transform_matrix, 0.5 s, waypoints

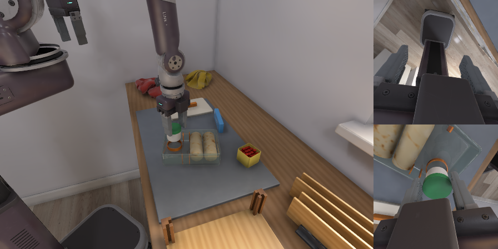R 309 -346 108, 0 0 -100, -98 19 0, 53. L 282 55 347, 0 0 -100, 0 -100 0, 94. Base. Camera -95 -681 494, 66 47 -58, 56 -82 -3
right matrix: -0.190 -0.982 -0.003 0.309 -0.982 0.190 -0.001 -0.346 0.002 0.003 -1.000 0.108; gripper: 0.053
left matrix: 1.000 0.000 -0.002 0.282 0.000 -1.000 0.001 0.055 -0.002 -0.001 -1.000 0.347; gripper: 0.094
base: 0.000 0.000 0.000

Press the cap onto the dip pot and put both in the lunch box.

right matrix: -0.190 -0.982 -0.001 0.309 -0.982 0.190 0.000 -0.347 0.000 0.001 -1.000 0.076; gripper: 0.043
left matrix: 1.000 0.000 -0.003 0.282 0.000 -1.000 0.001 0.054 -0.003 -0.001 -1.000 0.347
